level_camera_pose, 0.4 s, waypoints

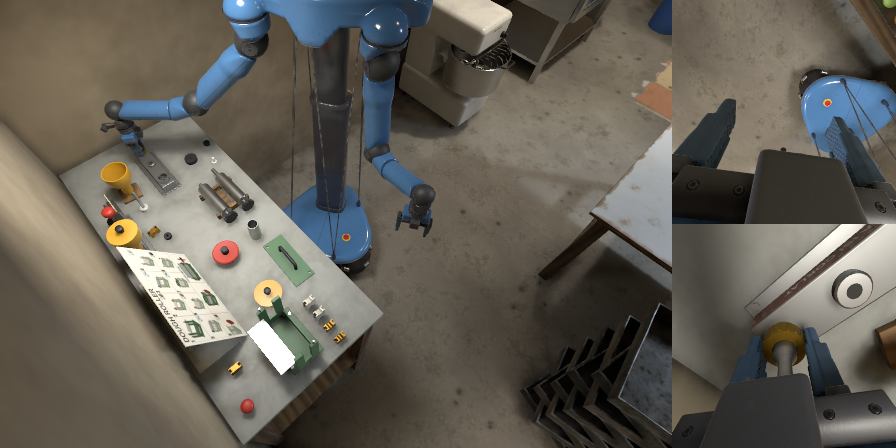R -838 1304 1145, 0 100 0, 23 0 -97, 41. L 298 1271 732, 0 100 0, -97 0 26, 94. Base. Camera 1380, 1 86 51, 100 -1 0
R291826536500600500523500403041 L574818433500600500403500526094 B500500500

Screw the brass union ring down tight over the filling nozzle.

R290826536500600500523500403052
